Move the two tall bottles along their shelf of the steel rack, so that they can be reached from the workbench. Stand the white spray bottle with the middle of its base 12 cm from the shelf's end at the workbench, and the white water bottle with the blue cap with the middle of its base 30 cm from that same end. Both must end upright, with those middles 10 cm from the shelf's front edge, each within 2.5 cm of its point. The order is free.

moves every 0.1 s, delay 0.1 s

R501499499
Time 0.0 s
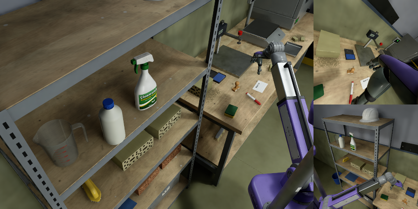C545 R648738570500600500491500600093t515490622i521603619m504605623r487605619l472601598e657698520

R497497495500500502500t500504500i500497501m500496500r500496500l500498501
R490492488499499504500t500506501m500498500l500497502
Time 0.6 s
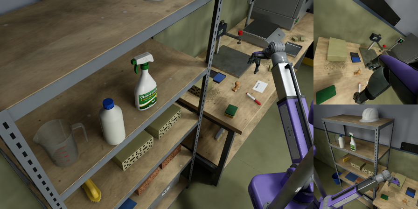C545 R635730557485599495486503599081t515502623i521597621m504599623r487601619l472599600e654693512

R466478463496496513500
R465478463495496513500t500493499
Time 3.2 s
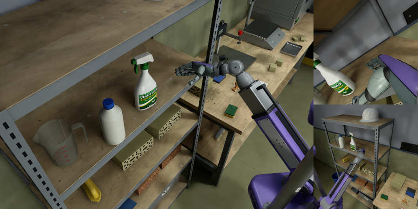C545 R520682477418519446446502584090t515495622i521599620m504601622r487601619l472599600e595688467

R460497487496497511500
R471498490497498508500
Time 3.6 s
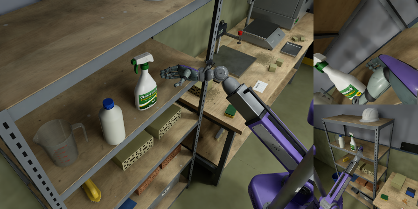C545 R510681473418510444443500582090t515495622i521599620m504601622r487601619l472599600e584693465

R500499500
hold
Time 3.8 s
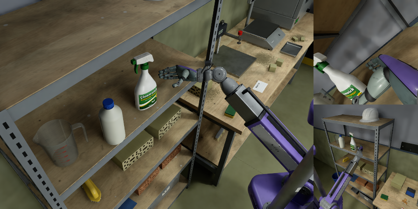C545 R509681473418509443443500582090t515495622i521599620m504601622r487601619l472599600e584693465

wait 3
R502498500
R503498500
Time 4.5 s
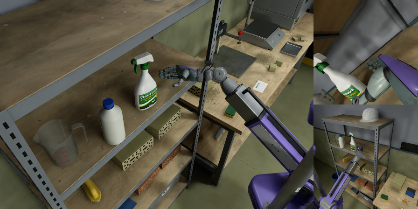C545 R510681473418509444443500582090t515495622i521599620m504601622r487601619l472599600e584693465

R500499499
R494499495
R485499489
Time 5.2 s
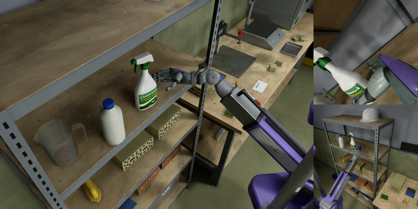C545 R498681465418509443443500582090t515495622i521599620m504601622r487601619l472599600e572693458

R476500482
R480499486
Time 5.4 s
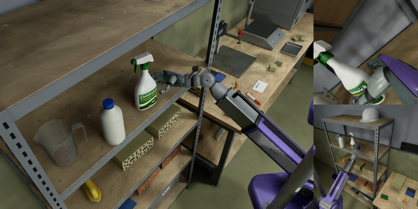C545 R491682460418509443443500582090t515495622i521599620m504601622r487601619l472599600e567693455

R485499488
R489499491
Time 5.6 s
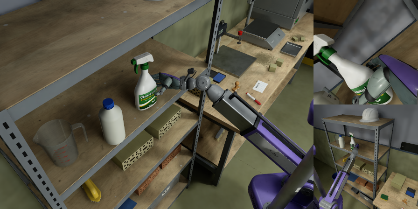C545 R488682458418509443443500582090t515495622i521599620m504601622r487601619l472599600e564692453

R494499494
hold
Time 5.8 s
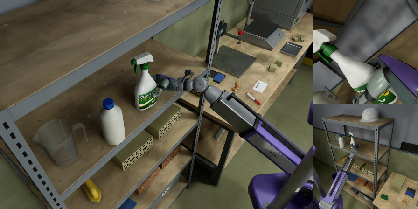C545 R486682457418509443443500582090t515495622i521599620m504601622r487601619l472599600e563692452

hold
Rt500502500i500503499m500497500r500499500l500499501
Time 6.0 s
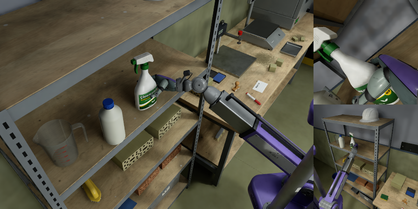C545 R485682456418509443443500582090t515495622i521600620m504601622r487601620l472599600e563692452

Rt500505500i500499500m500494500r500495500l500496502
Rt500508500i500496501m500491500r500492500l500494503
Rt500510500i500492502m500489500r500490500l501492503
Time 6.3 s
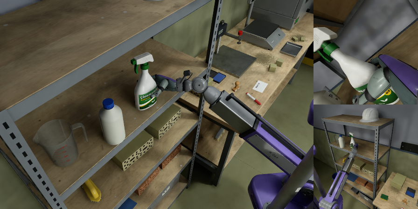C545 R485682456418509443443500582085t515498622i521600620m504597622r488598620l472596601e563692452

Rt500511500i500493502m500489500r500490500l501491503
Rt500510500i500492502m500489500r500489500l500492503
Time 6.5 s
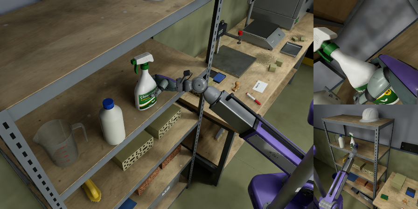C545 R485682456418509443443500582069t515506622i521594622m504588623r488590620l472589604e563692452

Rt500508500i500491501m500489500r500489500l500495502
Rt500506500i500490501m500489500r500489500l500501500
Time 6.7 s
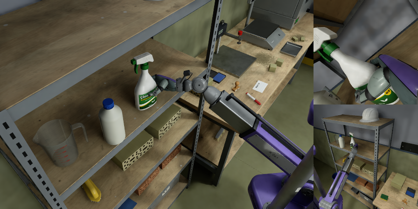C545 R485682456418509443443500582061t515511622i521590623m504583623r488584620l472586605e563692452

Rt500505500i500489500m500502500r500489500l500506498
Rt500493500i500489500r500501500
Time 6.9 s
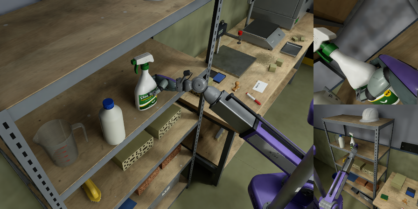C545 R485682456418509443443500582054t515511622i521581623m504580623r487579620l472588605e563692452

Ri500490500
Rt500509499i500499500m500496500r500498499l500499500
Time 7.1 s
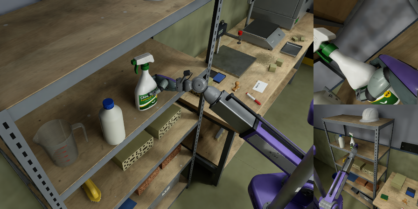C545 R485682456418509443443500582057t516508622i521578623m504583623r487580620l472591604e563692452

Rt501527495i499492499m500490499l500499500
Rt503541489i499483497m500486498r500495499
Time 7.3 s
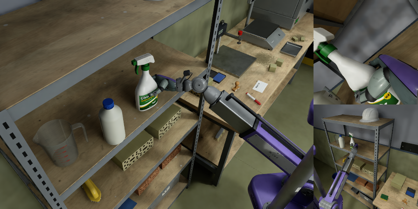C545 R485682456418509443443500582052t515512622i521578623m504579623r487579619l472590604e563692452

Rt503540487i499476495m500488497r501493499l500503499
R501499501t503541487i499474495m500486497l500504499
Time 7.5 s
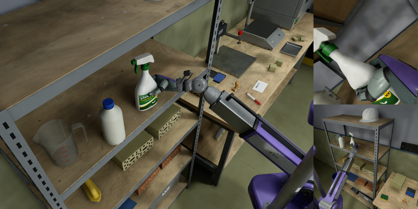C545 R485682456418509443443500582050t516513622i521578623m504578623r487579619l472590603e563692452

Rt503541486
Ri500475495l500501500
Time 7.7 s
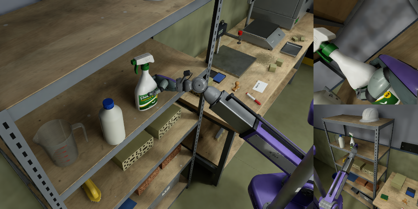C545 R485682456418509443443500582049t515513623i520577623m504578623r488578619l472593603e562692452

Rr500493499l500499501
hold
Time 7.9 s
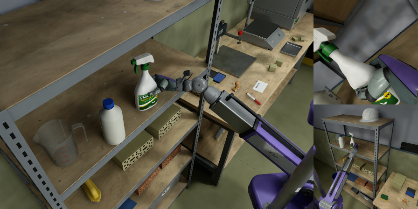C545 R485682456418509443443500582049t515513623i521577623m504577623r487578619l472593603e562692452

R501496500
R501490500l500498501
R502485500
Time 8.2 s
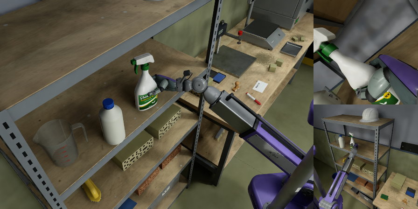C545 R485681456418509443443500582049t514513623i521577623m503578623r487578619l472593603e562691452

R503483500
R503486500t506542485m501487497l500498501
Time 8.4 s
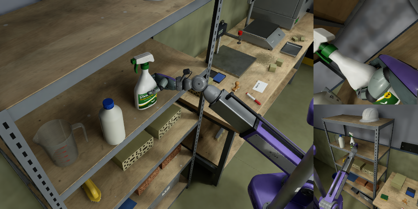C545 R485678456418509443443500582049t514513623i521576623m503578623r487578619l472591604e562689452

R502491500
hold
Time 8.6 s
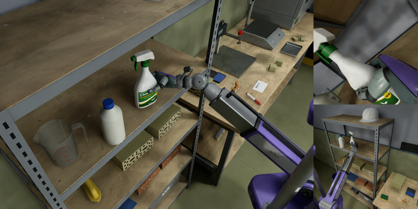C545 R485676457418509443443500582049t514513623i521577623m503578623r487578619l472590604e562688452

Rl500498501
hold
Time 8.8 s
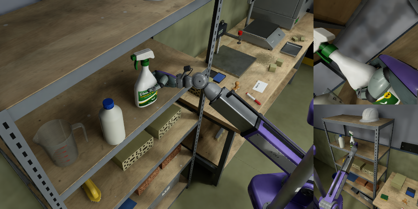C545 R485676457418509443443500582049t514513623i521577623m504578623r487578619l472588605e562687452

R503497500500501500500
R506497505500504500500l500498501
R511498511500507500500
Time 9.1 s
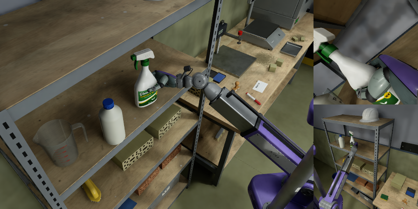C545 R486676457417509445444500583049t514513623i521577623m504578623r487578619l472587605e563687452

R518498520500511500500
R523498526500515500500t506542485l500498501
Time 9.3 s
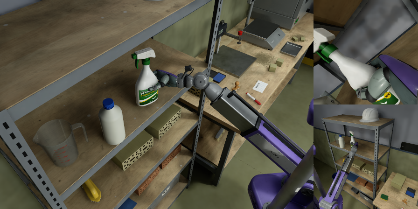C545 R488676460415509449448500586049t514513623i521577623m504578623r487578619l472586605e566688452

R526497530500518500500
R527497531500520500500
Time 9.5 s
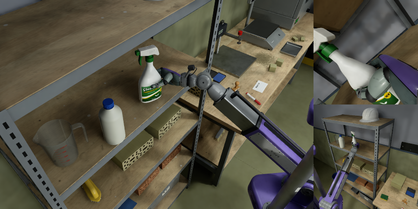C545 R492676467409509459459500591049t514513623i521577623m504578623r487578619l472585606e570688451

R528497532500520501500l500498501
R528498533500521501500
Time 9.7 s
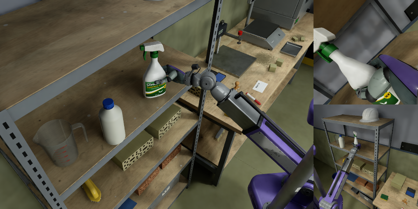C545 R499676475404509475475500597049t514513623i521577623m504578623r487578619l472584606e573688450

R527498533500521500500
R527497533500521500500l500498500
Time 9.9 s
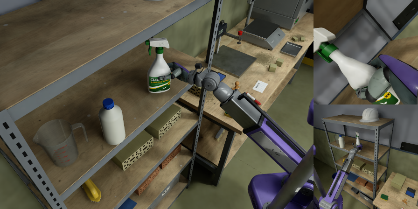C545 R504676483401509489489500599049t514513623i521577623m504578623r487578619l472583606e576689450

R527497533500520500500
R527497533500520500500
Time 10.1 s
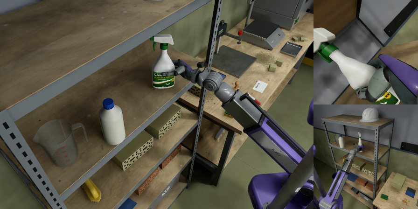C545 R509676490400509503503500600049t515513623i521577623m504578623r487578619l472581606e577689450

R526498532500521500500t506542484l500493501
R525498532500521500500
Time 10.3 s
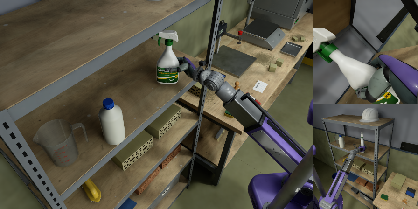C545 R513676496401509513513500599049t515513623i521577623m504578623r487578619l472581606e578688451

R525498533500521500500
R525498533500521500500l501498501
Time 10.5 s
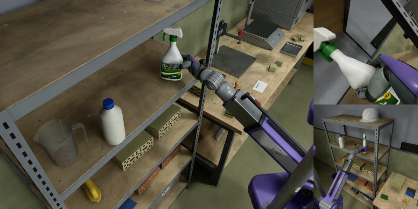C545 R518676503404509527528500596049t516513623i521577623m504577623r487578619l472577607e577688452

R526498533500521500500
R525498532500520501500
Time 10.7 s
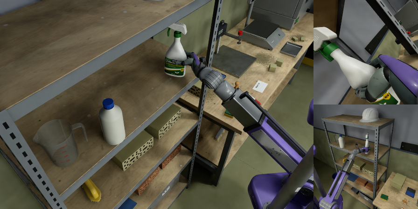C545 R523676511409509541541500591049t517513623i521577623m504577623r487577619l472577607e576688454

R522498529500518501500
R519499524500515500500
